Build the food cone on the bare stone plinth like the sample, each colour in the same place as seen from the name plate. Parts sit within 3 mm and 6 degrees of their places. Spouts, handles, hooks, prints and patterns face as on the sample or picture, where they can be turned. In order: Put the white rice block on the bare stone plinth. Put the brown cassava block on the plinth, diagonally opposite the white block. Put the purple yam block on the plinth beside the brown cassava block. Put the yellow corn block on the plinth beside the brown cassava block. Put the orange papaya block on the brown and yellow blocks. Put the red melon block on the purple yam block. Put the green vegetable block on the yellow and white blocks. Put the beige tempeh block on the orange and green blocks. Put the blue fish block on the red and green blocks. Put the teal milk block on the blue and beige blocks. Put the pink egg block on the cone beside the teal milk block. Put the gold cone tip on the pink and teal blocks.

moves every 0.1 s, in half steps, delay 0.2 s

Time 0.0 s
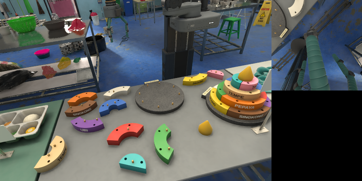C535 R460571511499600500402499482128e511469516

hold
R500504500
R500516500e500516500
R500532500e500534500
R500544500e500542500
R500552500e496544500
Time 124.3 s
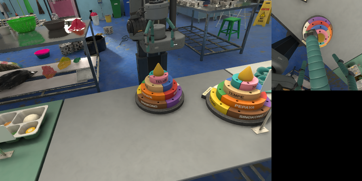C535 R520567442500600498524498403128e498483497

R500500500
hold
hold
hold
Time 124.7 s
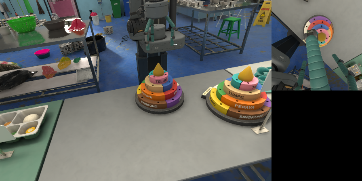C535 R520566443500600499524499403128e498483498

hold
hold
hold
hold
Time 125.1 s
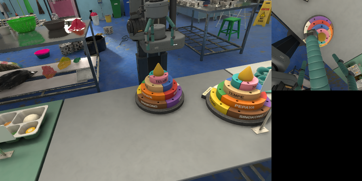C535 R520566443500600499524499403128e498483498

hold
hold
hold
hold
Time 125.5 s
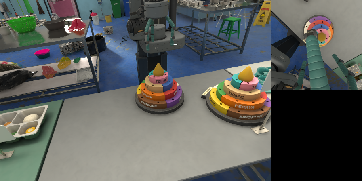C535 R520566443500600499524499403128e498483498

done
